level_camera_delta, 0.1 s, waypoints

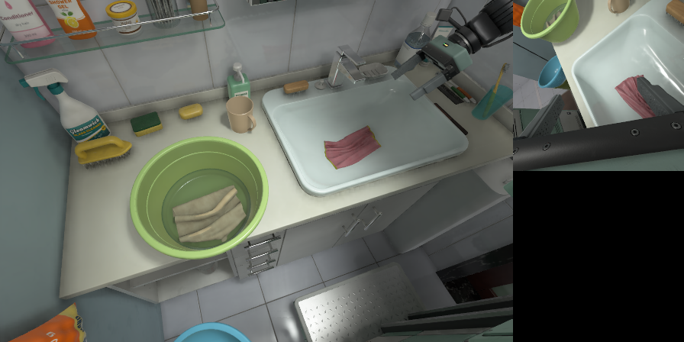R 386 436 553, -69 70 -17, 1 25 97, 110. Camera 1511, 0 84 55, 100 0 0

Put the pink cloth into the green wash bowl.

R492535511497515475500
